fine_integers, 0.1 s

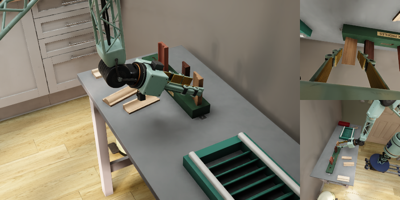R 936 244 122, 89 -1 -46, 1 100 -1, 68. Camera 268 -766 968, 35 72 -60, 89 -45 -2
93627,24383,12224,-2,20520,-125,6771

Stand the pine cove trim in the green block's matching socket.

93268,24347,12332,4,20532,-120,6766
